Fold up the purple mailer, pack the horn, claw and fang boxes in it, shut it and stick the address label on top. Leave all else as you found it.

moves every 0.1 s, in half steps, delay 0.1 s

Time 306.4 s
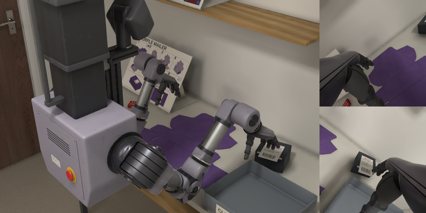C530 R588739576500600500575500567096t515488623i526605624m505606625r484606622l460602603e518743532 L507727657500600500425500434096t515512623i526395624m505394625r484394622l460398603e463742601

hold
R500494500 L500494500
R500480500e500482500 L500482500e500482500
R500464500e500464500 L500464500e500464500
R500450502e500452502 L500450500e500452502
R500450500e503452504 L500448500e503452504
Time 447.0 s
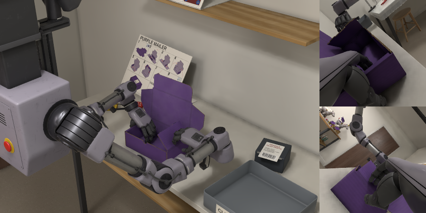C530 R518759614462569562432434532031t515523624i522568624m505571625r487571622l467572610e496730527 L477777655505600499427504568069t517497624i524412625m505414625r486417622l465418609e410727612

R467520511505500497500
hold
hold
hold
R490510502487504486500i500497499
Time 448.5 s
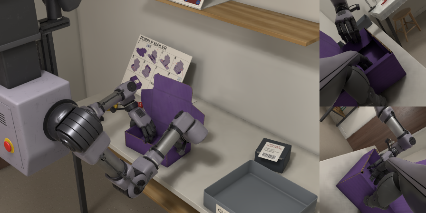C530 R512765619503591542422477557036t515519625i523570625m505571625r487571622l467572610e473740534 L477777655505600499427504568069t517497624i524412625m505414625r486417622l465418609e410727612

R497510496494500501500
R495518497486502503500t502507499
R493526495479502506500t502507499
R493532493475502507500t502507499
R492534491473502508500
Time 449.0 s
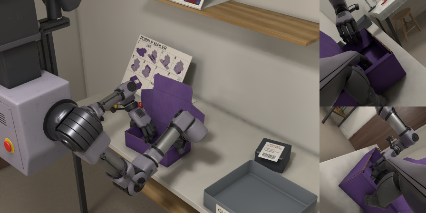C530 R512767619503594534422480560034t515521625i523570625m505571625r487571622l467572610e473738537 L477777655505600499427504568069t517497624i524412625m505414625r486417622l465418609e410727612

R493532493473504508500t502507499i500499501
R493528493477502507500
hold
hold
hold
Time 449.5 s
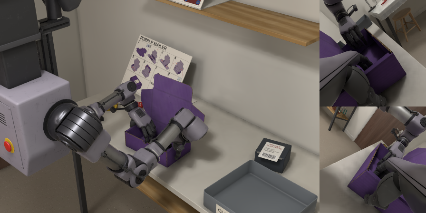C530 R511773617498599517424488564033t515523624i523571626m505571625r487571622l467572610e474735542 L477777655505600499427504568069t517497624i524412625m505414625r486417622l465418609e410727611

R499508494493502507500t500502500i500497499m500497500r500497500l500498500
R500510492489502515500t500501500m500495500r501494500l501496500
R502508489485500517500m500495500l501496500
R504506489487500517500t501505499i500498500m500500499r500495500l501494500
R504506491487500515500t501511498i500495499m500499499r500498499
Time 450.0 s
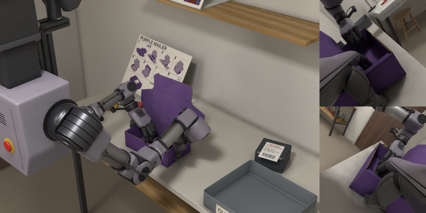C530 R511774617491599511425486565030t515523624i522568625m505568626r487567622l467568610e477733543 L477777655505600500427504568069t517497624i524412625m505413625r486417622l465418609e410727611

R506506489487500515500t501516496i499492498m500497498r500497499
R504506491487500517500t501515496m500497499r500497499
R504506489487502515500t502514496i499492498m500496499l500497499
R503508487487502515500t502513497
R505510485487502515500i499491498
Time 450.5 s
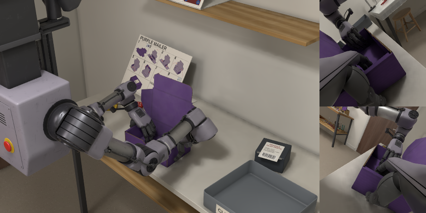C530 R511774616477597500428482567022t514529623i522566625m505567625r487567622l468565610e484726547 L477777655505600500427504568069t517497624i524412625m505413625r486417622l465418609e410727611

R505510485490502510500m500495499l500498500
Rt503514496i499491498l500498500
hold
hold
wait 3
R502508487t504525491i499484495m500491497r500495498
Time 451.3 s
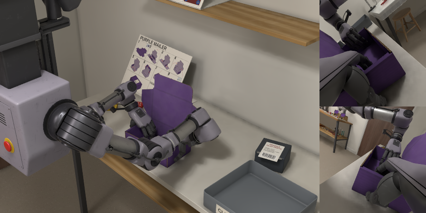C530 R512774615470595496429480567021t514530623i522566625m505567625r487567622l468566609e488722549 L477778655505600500427504568071t517497624i524410625m505412625r486417622l465418609e410727611

Rt506538482i498477491m500487496r501493498l500496499
R502506487t507539480i498476490m500487495
R500504490t507539480i498476490m500487495
Rm500488496r500495499l500497500
Rt507535481i498481492l500499500
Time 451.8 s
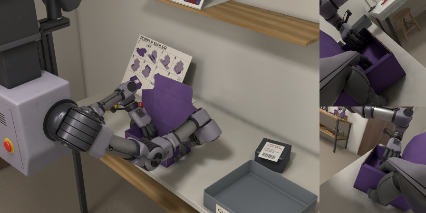C530 R512775614470595495429481568003t514539621i521556623m505557622r488561620l469563609e488723548 L477778655505600499427504568070t517498624i524412625m505413625r486417622l465418609e410727611

Rr500498500l500498500
Rt507534481i498481492m500492498r500498500l500498500
Rm500492497l499498500
Rr500498500l499498500
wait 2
R498504498498500502500t507529485i499485493m500494497r500498500l499499500
R498508498497500505500t506524489i499488495m500495498r500499500l499500500
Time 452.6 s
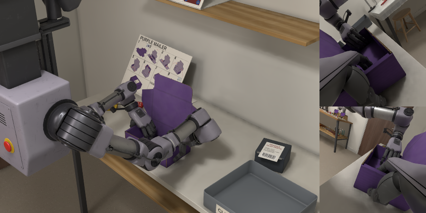C530 R512775614470595494429482568003t514538622i521556624m505557623r488558620l469561609e488723549 L477778655505600499427504568070t517498624i524412625m505413625r486417622l465418609e410726612

R498510498497500505500t505520492i499490497m500496499l499500500
R498514498495502505500t504517494i499491497m500497499l498500500
R498518498495502505500t504515495i499492497l498500500
R497520496495502505500t503513495i499493497m500498499l498500500
R497522495493502507500t501514495m500499500l500501500
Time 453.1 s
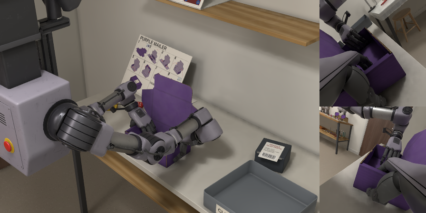C530 R513775614468594491429482568004t517538622i521557624m505557623r488558621l469562609e490718551 L477778655505600499427504568070t517498624i524412625m505413625r486417622l465418609e410726612

R497524495493504507500t500513496i499494498
R494524493t499512496
Rl500501500
Rt499511496
hold
